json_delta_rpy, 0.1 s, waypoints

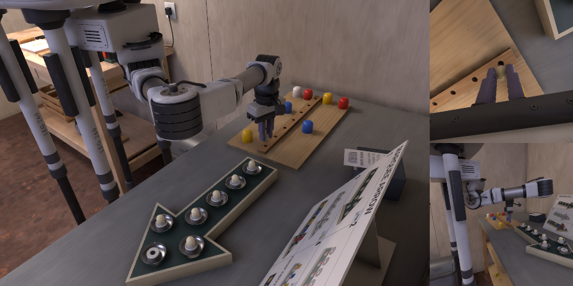R 567 122 63, 0 1 -100, -52 -85 -1, 17. Base. Camera 831 -654 597, -42 72 -56, 89 46 -7

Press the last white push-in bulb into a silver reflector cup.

{"arm": {"position": {"x": -6.1, "y": -50.4, "z": 45.2}, "rotation": {"roll": -0.3, "pitch": 0.0, "yaw": -0.6}, "grip": 0.00}, "base": {"forward": 0.7, "left": 0.3, "turn_left": 0.0}}
